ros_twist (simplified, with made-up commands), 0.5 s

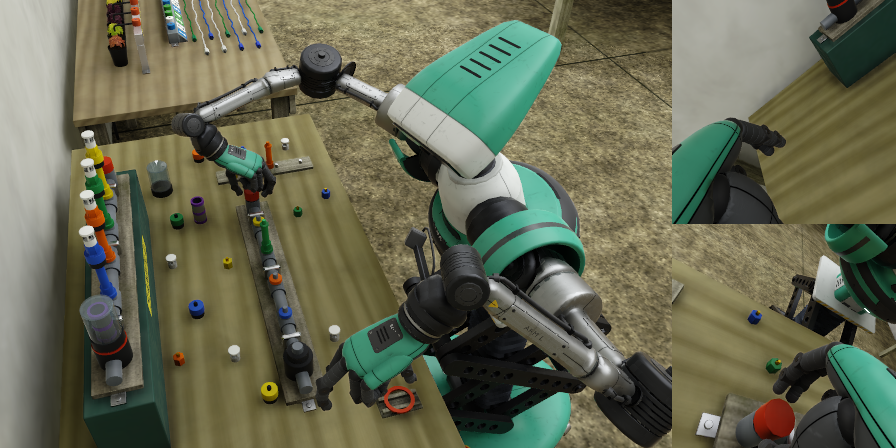R 496 -300 78, -5 -1 -100, -96 26 5, 42, tips 15 18 124, 24 75 126, 6 75 125, -10 40 66, -21 39 60. L 443 399 273, 0 0 -100, -100 0 0, 96, tips 15 12 123, 24 -105 124, 6 -106 125, -10 -40 66, -21 -39 59. Base. Camera 612 865 1001, -19 -72 -67, -96 27 -1

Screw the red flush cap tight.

right_twist: {linear: {x: 0.001, y: 0.000, z: -0.004}, angular: {x: 0.00, y: -0.01, z: -0.08}}
right_gripper: {position: 0.026}
right_thumb: {thumb_x: 0.000, thumb_y: 0.008, thumb_z: 0.001}
right_index: {index_x: 0.000, index_y: -0.020, index_z: 0.000}
right_middle: {middle_x: 0.000, middle_y: -0.016, middle_z: 0.000}
right_ring: {ring_x: 0.000, ring_y: 0.000, ring_z: 0.000}
right_little: {little_x: 0.000, little_y: 0.000, little_z: 0.000}
left_twist: {linear: {x: 0.000, y: 0.000, z: 0.000}, angular: {x: 0.00, y: 0.00, z: 0.00}}
left_gripper: {position: 0.096}
left_thumb: {thumb_x: 0.000, thumb_y: 0.000, thumb_z: 0.000}
left_index: {index_x: 0.000, index_y: 0.000, index_z: 0.000}
left_middle: {middle_x: 0.000, middle_y: 0.000, middle_z: 0.000}
left_ring: {ring_x: 0.000, ring_y: 0.000, ring_z: 0.000}
left_little: {little_x: 0.000, little_y: 0.000, little_z: 0.000}
cmd_vel: {linear: {x: 0.000, y: 0.000}, angular: {z: 0.000}}
